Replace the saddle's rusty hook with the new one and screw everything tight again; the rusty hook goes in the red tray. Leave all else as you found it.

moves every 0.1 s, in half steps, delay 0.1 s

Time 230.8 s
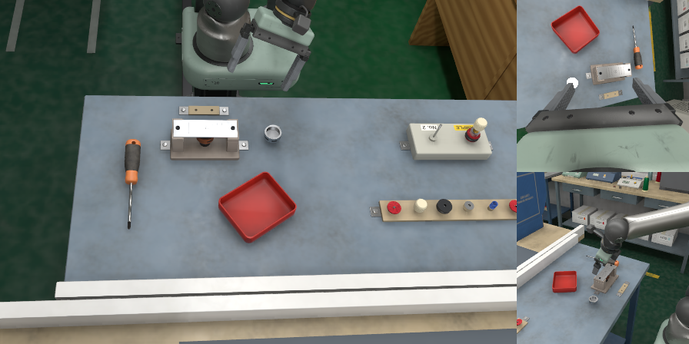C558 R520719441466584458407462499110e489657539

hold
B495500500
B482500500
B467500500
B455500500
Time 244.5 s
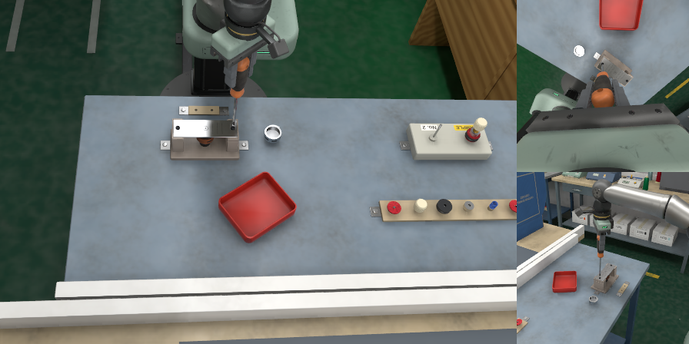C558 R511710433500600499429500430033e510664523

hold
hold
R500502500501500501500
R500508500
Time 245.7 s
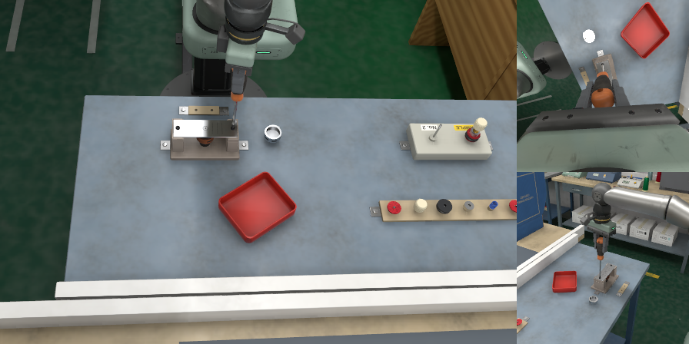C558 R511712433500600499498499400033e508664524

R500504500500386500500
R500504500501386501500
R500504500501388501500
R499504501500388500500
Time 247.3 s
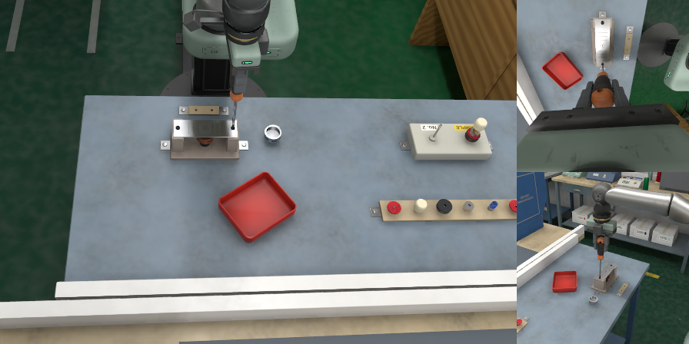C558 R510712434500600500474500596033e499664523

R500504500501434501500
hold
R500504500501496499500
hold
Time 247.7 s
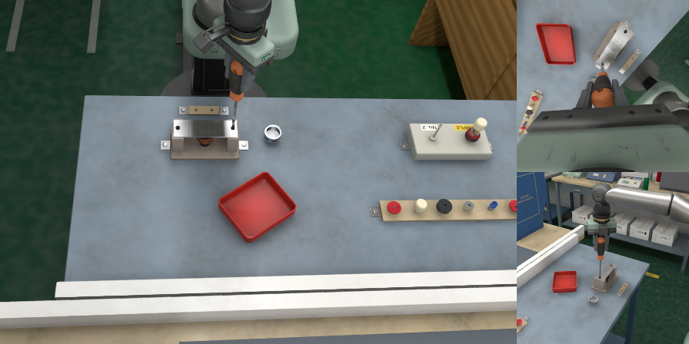C558 R511712433500600500430500572033e498664522

hold
R500496500
R500492500500508500500
R500492500500548500500
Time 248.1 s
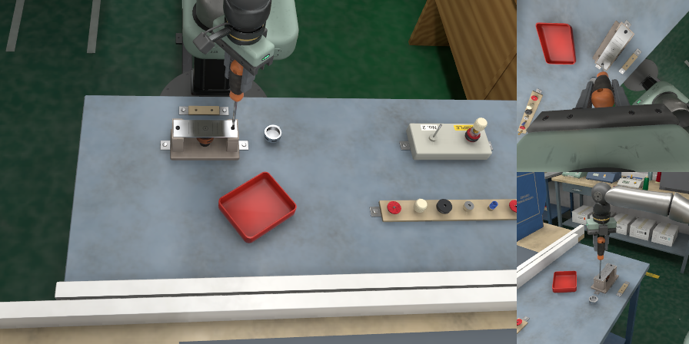C558 R511712433500600500430500571033e498664522

R500496503500590500500
R501498501500608500500
R500498500500610500500
R500500500501610499500
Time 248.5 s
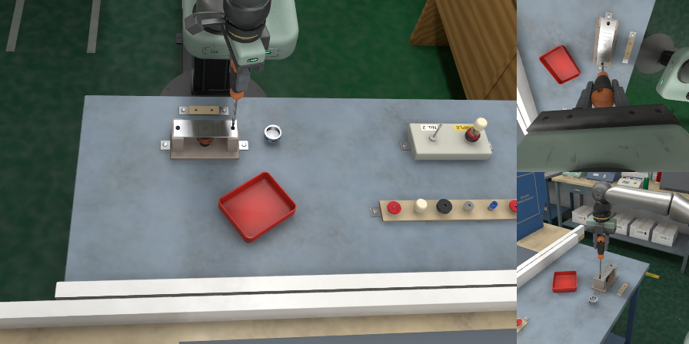C558 R511711434500600500480500598033e499664522

R501500501500612500500
R501500501500612500500
R500500500500610500500
R500500500500612500500
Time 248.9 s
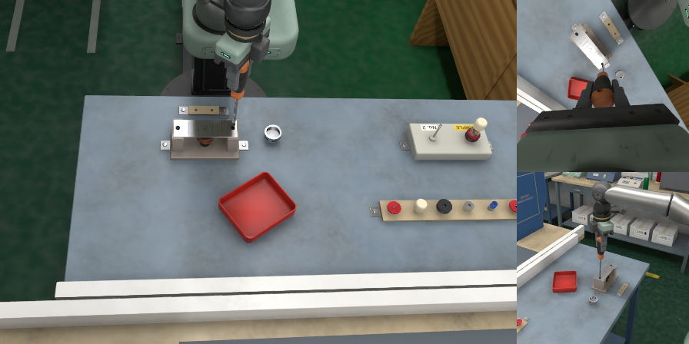C558 R511711434500600500552500586033e502664523

R501500501500612500500
R500500500500612500500
R500498500500612500500
R501498499500610500500
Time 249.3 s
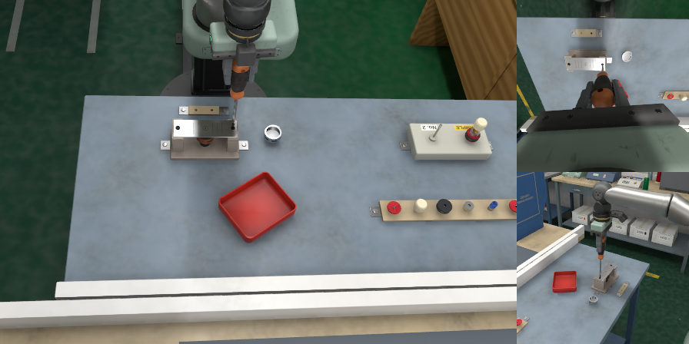C558 R511711434500600500600500506033e504664523

R501500499500610500500
R500500500500612500500
R500500500500612500500
R500500500500612500500
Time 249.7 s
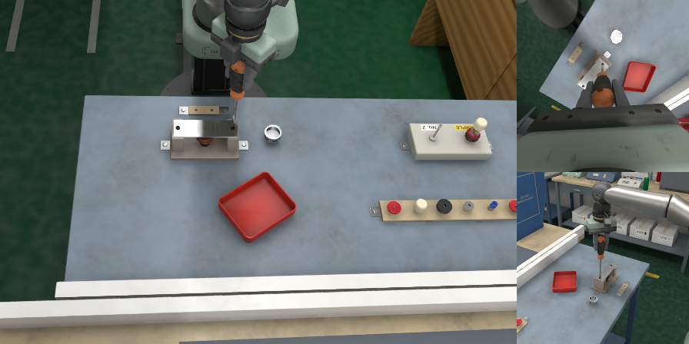C558 R511711434500600500578500437033e506664523

R500500500500612500500
R500500500499612501500
R499500499499610501500
R500500500500610500500
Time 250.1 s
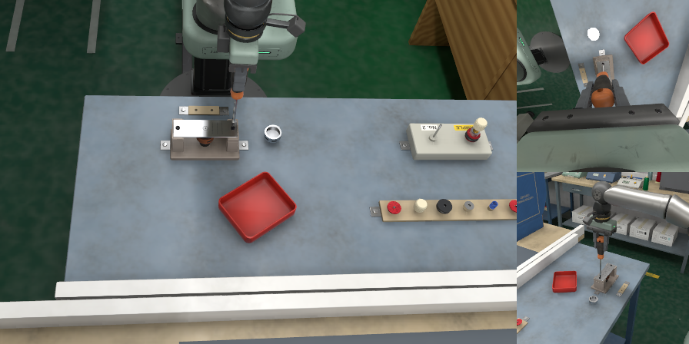C558 R511711434500600500492500400033e508664523

R500500500500604500500
R500506500500564500500
R500510500500514500500
R500508500500456500500
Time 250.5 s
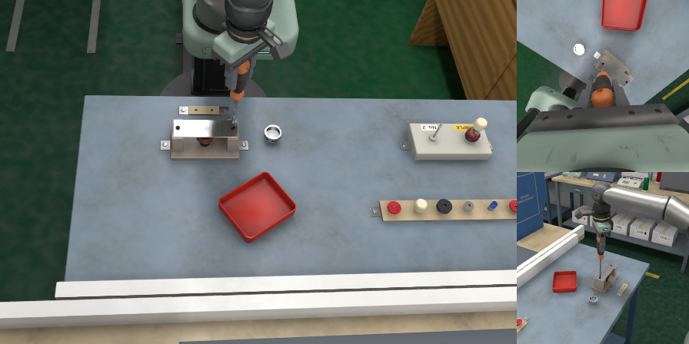C558 R511712433499600500430500429033e510664523

R500504500501410501500
R500504500501392501500
R500504500500388500500
R499504501501386499500
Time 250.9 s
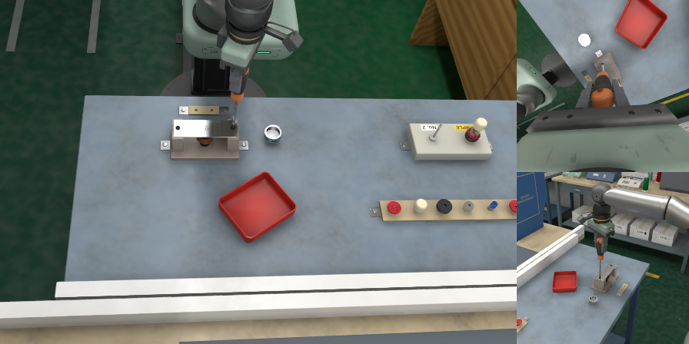C558 R511712433499600499467499406033e509664524

R500504500501386499500
R500504500500388500500
R500504500501388501500
R500504500501386501500
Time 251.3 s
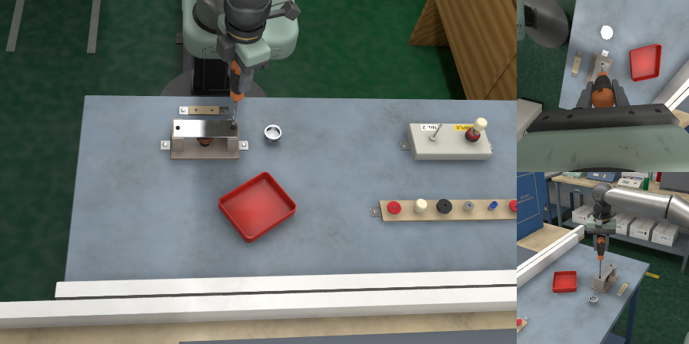C558 R511712434500600499558499419033e507663524

R499504501500386500500
R499504501501386499500
R500504500503388500500
R500504500501388501500
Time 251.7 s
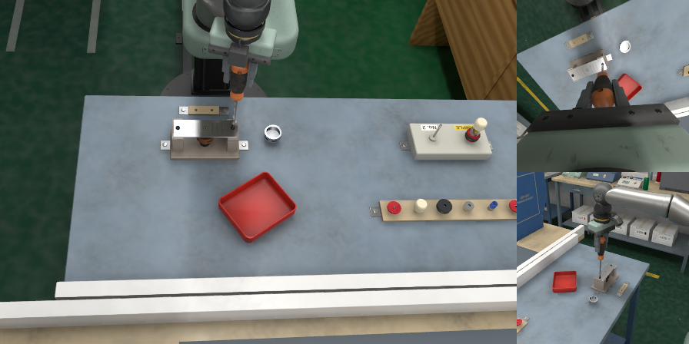C558 R511712434500600499598499481033e504663524

R499504501501386499500
R497504500501386499500
R500504500501386501500
R500504500501388501500
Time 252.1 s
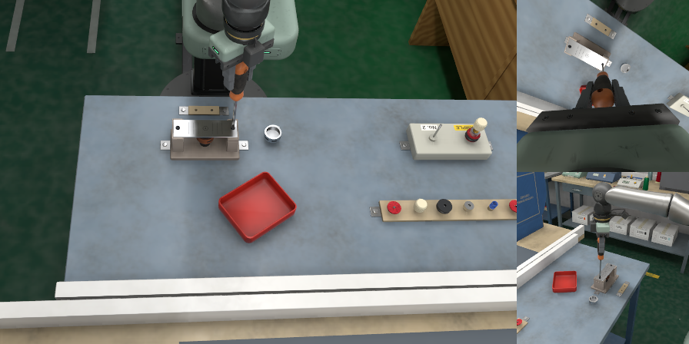C558 R510712434501600500572500570033e502664523

R500504500503388500500
R500504500501386499500
R500504500500386500500
R500504500501388501500
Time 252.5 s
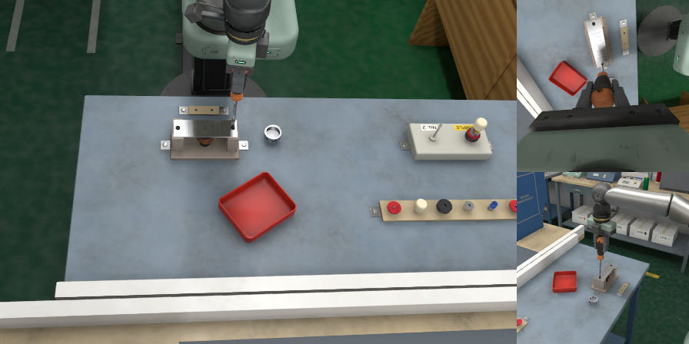C558 R511712433500600500494500600033e500664523

R499504499503394500500
R499504499501434499500
hold
R500504500500496500500
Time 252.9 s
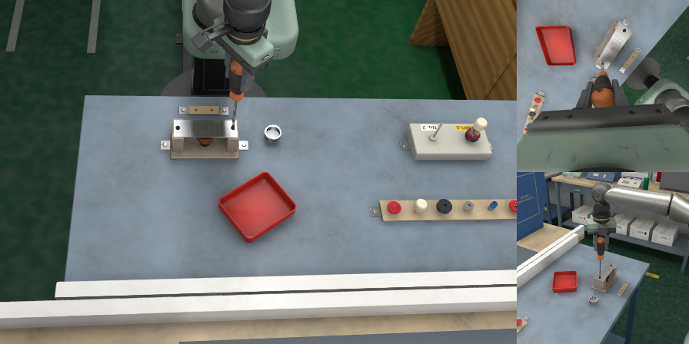C558 R510712433500600500431500573033e498664522

hold
R500502500
R500496500
R500492500501506501500
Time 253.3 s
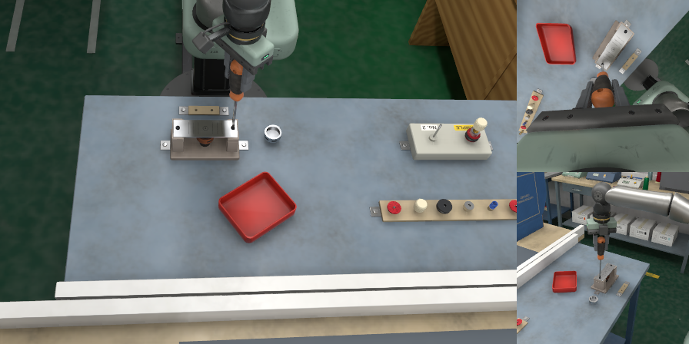C558 R510712433500600500430500572033e498664522

R500492500501546501500
R501496501500590500500
R499498501500608500500
R500500500500612500500
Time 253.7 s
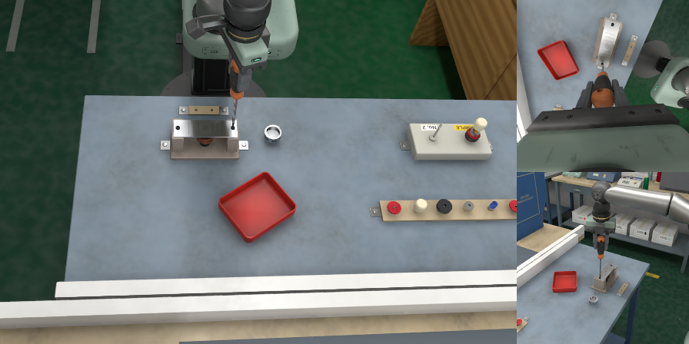C558 R511711433500600501459499591033e499664522

R500500500500612500500
R501498501500610500500
R501500501500610500500
R500502500500612500500
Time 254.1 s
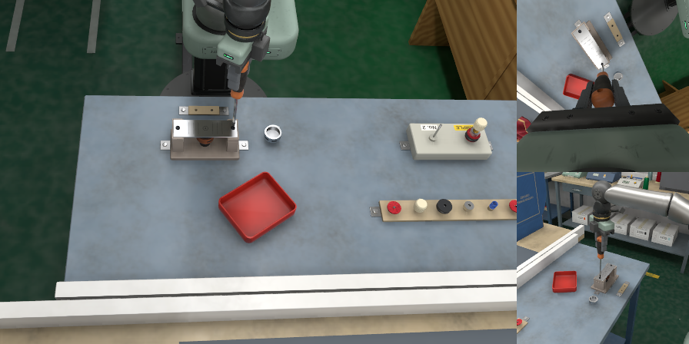C558 R511711434501600500542499591033e501664522

R500500500500612500500
R500498500500612500500
R500498500500612500500
R500500500500612500500
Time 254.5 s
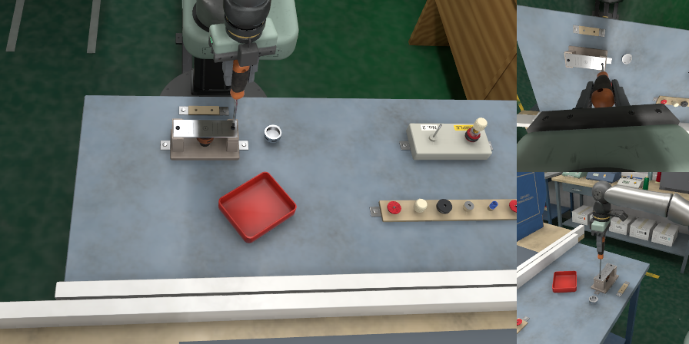C558 R511711434501600500599499517033e504664523

R500500500500612500500
R500500500500610500500
R500500500500610500500
R500500500500612500500
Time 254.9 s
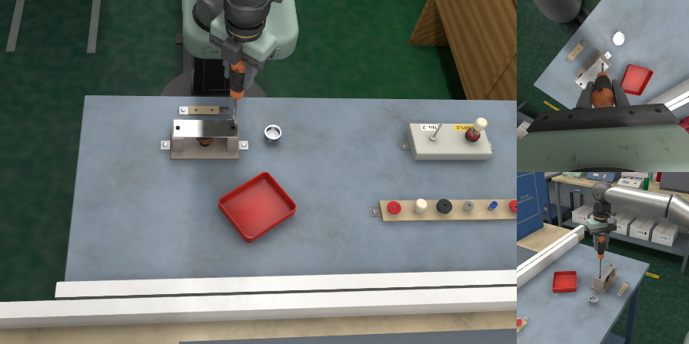C558 R511711434500600500578499437033e506664523

R501500499500612500500
R501500499500612500500
R500500500499612501500
R500500500499610501500
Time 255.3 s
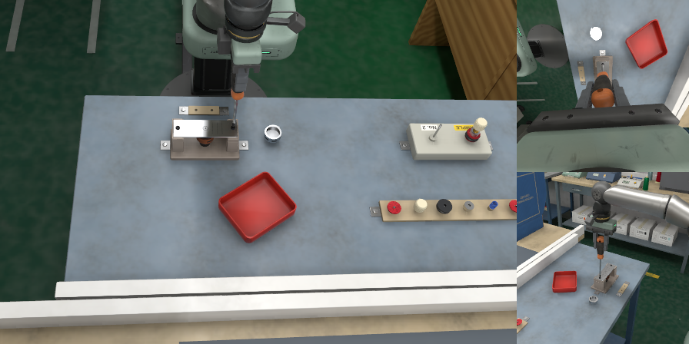C558 R511711433500600500503500400033e508664523

R500498500500610500500
R499500499500604500500
R500506500500566500500
R500512500500514500500
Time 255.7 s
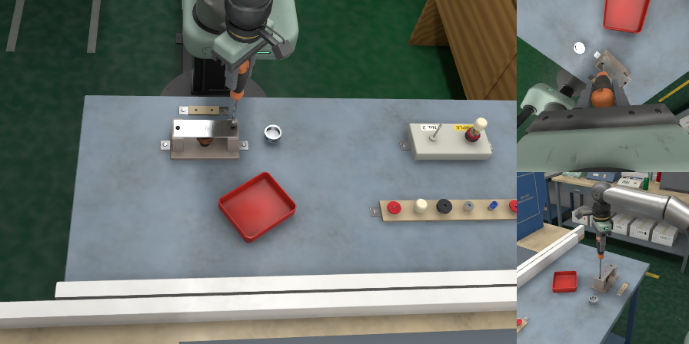C558 R511711433499600500436499423033e511664523

R500508500500456500500
R500504500500410500500
R500504500500390500500
R500504500500386500500
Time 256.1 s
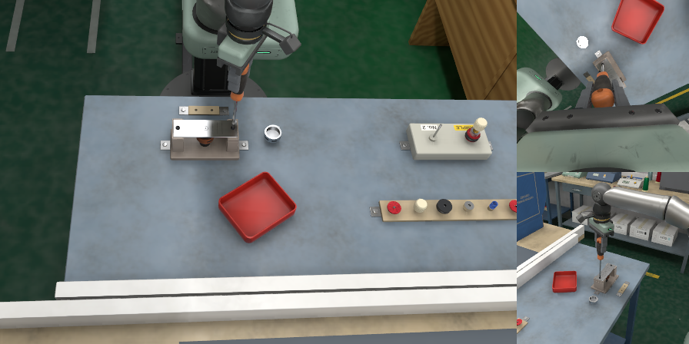C558 R511712433499600499467499406033e510664524

R500504500500386500500
R500504500500386500500
R500504500500386500500
R500504500501386501500
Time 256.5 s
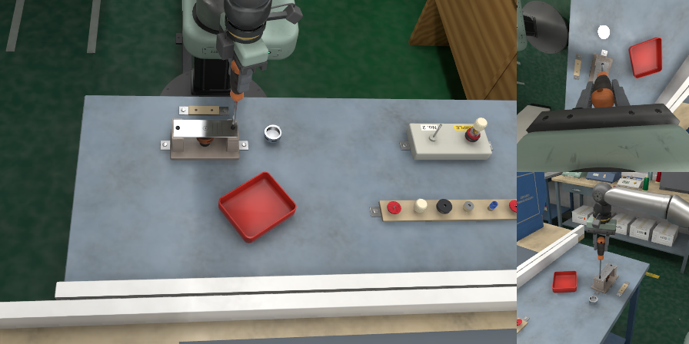C558 R511712434500600499550499413033e507663524

R500504500501388501500
R500504500501386499500
R500504500501386499500
R500504500501386501500
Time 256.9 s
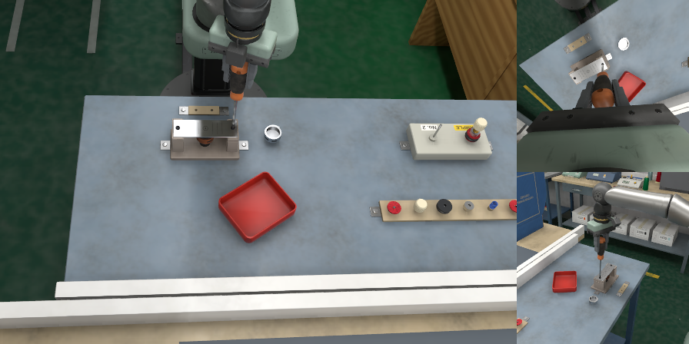C558 R511712434501600499598499481033e505663524

R500504500500386500500
R499504501501386499500
R500504500500386500500
R500504500501386501500
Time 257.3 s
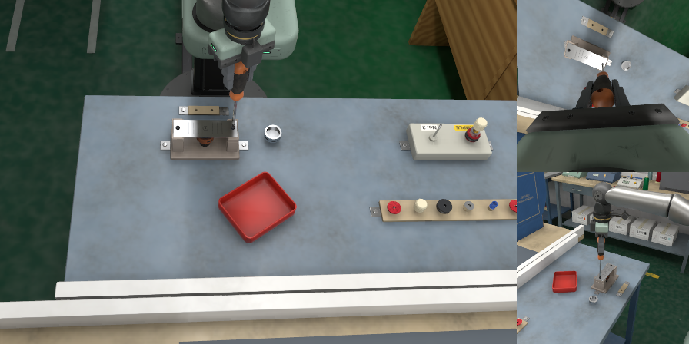C558 R511712434501600499579500561033e503663523

R500504500501386501500
R500504500503386500500
R500504500503386500500
R500504500503386500500
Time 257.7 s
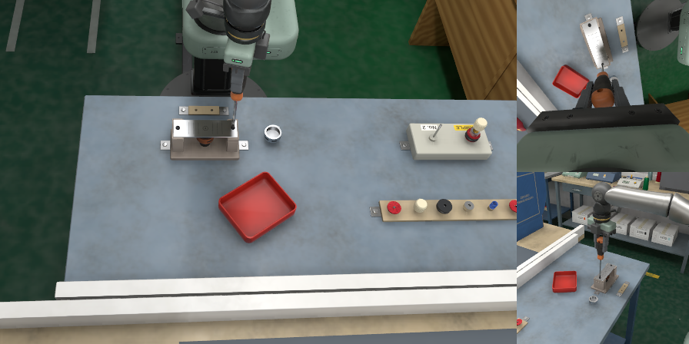C558 R511712434500600500516500599033e501664523

R500504500500386500500
R500504500500396500500
R499504499500434500500
hold
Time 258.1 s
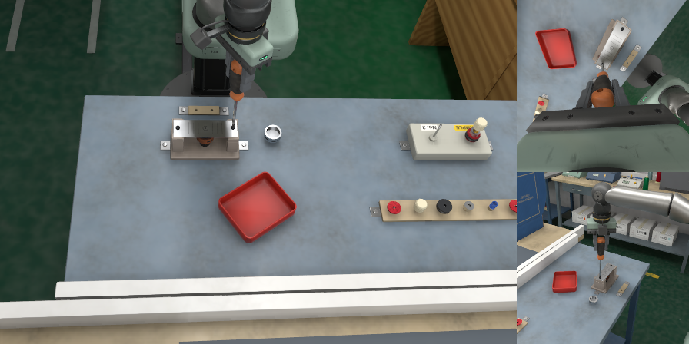C558 R511712434500600500434500575033e499664522

hold
R500504500
R500502500
R500496500
R499492499503506500500
R500492500501546499500
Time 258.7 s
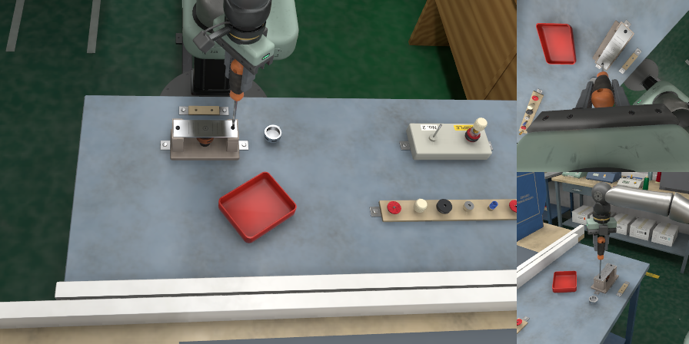C558 R511712433500600500430500572033e498664522

R500496500500590500500
R500496503499608501500
R500500500500610500500
R500500500500610500500
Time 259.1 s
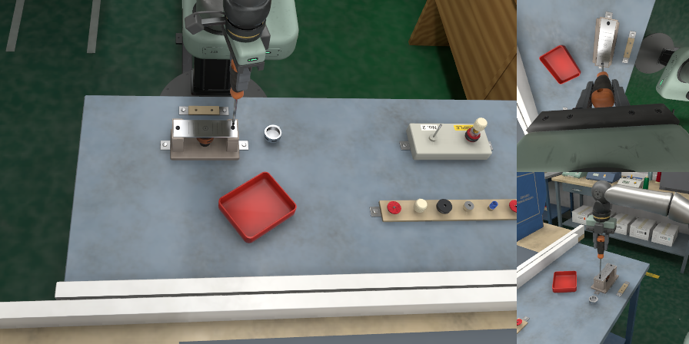C558 R511710434500600500480500598033e500664522

R500500500500612500500
R501500501500612500500
R501500501500612500500
R501500501500610500500
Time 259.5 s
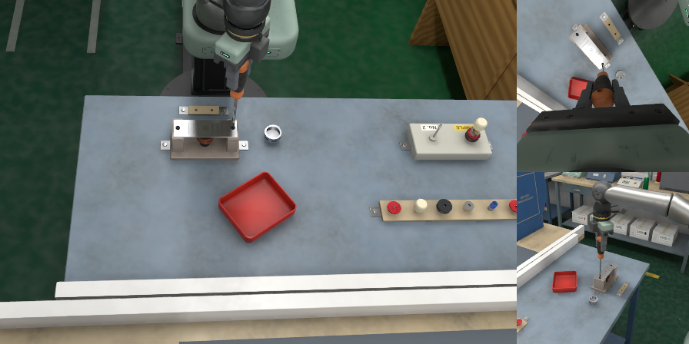C558 R511711434500600500561500579033e502664523

R500500500500610500500
R500500500500612500500
R500500500500612500500
R500498500499612499500
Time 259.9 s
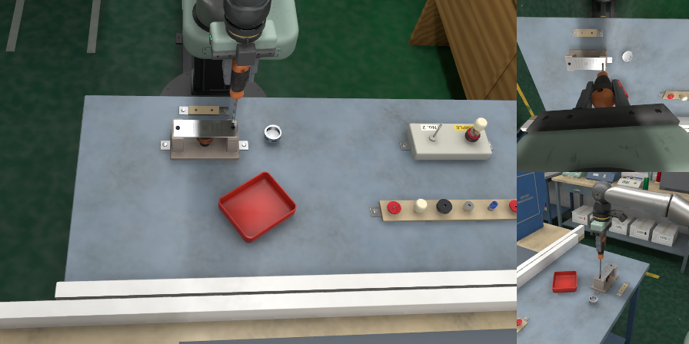C558 R511711434500600500599500517033e504664523

R501500499499612499500
R500500500500612500500
R500500500500610500500
R501498499500610500500
